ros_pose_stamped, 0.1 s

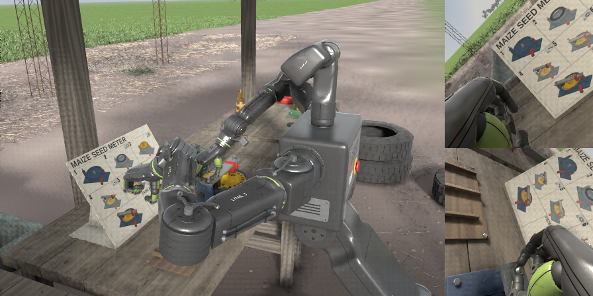R 431 -111 101, 6 7 -100, 62 78 9, 5, tips 15 32 107, 18 59 109, 7 44 64, -9 41 57, -21 41 52. L 453 250 202, 26 2 -96, -96 9 -26, 15, tips 17 -26 106, 17 -69 108, 6 -43 74, -10 -40 66, -22 -39 60. Base. Camera -180 1049 714, 40 -85 -35, -91 -42 -2
right_pose: {position: {x: 0.4310, y: -0.1108, z: 0.1013}, orientation: {x: 0.331, y: 0.942, z: 0.041, w: 0.019}}
right_gripper: {position: 0.0046}
right_thumb: {thumb_x: 0.0152, thumb_y: 0.0319, thumb_z: 0.1072}
right_index: {index_x: 0.0180, index_y: 0.0590, index_z: 0.1089}
right_middle: {middle_x: 0.0067, middle_y: 0.0440, middle_z: 0.0641}
right_ring: {ring_x: -0.0094, ring_y: 0.0410, ring_z: 0.0570}
right_little: {little_x: -0.0215, little_y: 0.0411, little_z: 0.0521}
left_pose: {position: {x: 0.4530, y: 0.2504, z: 0.2017}, orientation: {x: -0.668, y: 0.733, z: -0.084, w: 0.104}}
left_gripper: {position: 0.0153}
left_thumb: {thumb_x: 0.0175, thumb_y: -0.0258, thumb_z: 0.1064}
left_index: {index_x: 0.0171, index_y: -0.0687, index_z: 0.1081}
left_middle: {middle_x: 0.0063, middle_y: -0.0434, middle_z: 0.0742}
left_ring: {ring_x: -0.0100, ring_y: -0.0400, ring_z: 0.0661}
left_little: {little_x: -0.0216, little_y: -0.0386, little_z: 0.0598}
base: {forward: 0.0000, left: 0.0000, turn_left: 0.000}

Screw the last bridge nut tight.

right_pose: {position: {x: 0.4326, y: -0.1112, z: 0.1003}, orientation: {x: 0.333, y: 0.942, z: 0.040, w: 0.017}}
right_gripper: {position: 0.0000}
right_thumb: {thumb_x: 0.0197, thumb_y: 0.0510, thumb_z: 0.0954}
right_index: {index_x: 0.0229, index_y: 0.0387, index_z: 0.0951}
right_middle: {middle_x: 0.0067, middle_y: 0.0447, middle_z: 0.0623}
right_ring: {ring_x: -0.0099, ring_y: 0.0416, ring_z: 0.0564}
right_little: {little_x: -0.0213, little_y: 0.0415, little_z: 0.0517}
left_pose: {position: {x: 0.4533, y: 0.2504, z: 0.2018}, orientation: {x: -0.668, y: 0.733, z: -0.084, w: 0.103}}
left_thumb: {thumb_x: 0.0174, thumb_y: -0.0257, thumb_z: 0.1064}
left_index: {index_x: 0.0171, index_y: -0.0687, index_z: 0.1080}
left_middle: {middle_x: 0.0063, middle_y: -0.0431, middle_z: 0.0740}
left_ring: {ring_x: -0.0101, ring_y: -0.0407, ring_z: 0.0651}
left_little: {little_x: -0.0212, little_y: -0.0390, little_z: 0.0594}
